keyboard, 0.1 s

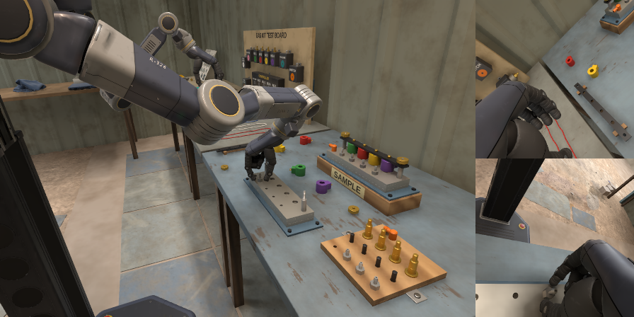R 41 379 714, 0 100 0, -98 0 19, 11, tips 15 29 124, 15 65 126, 7 44 74, -10 40 66, -21 39 59. L -115 174 1054, 0 100 0, -99 0 -15, 39, tips 15 -20 124, 21 -75 125, 4 -74 125, -12 -75 122, -27 -77 109. Base. Camera 425, -2 41 91, 100 5 0

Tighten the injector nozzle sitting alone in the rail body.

R> x8
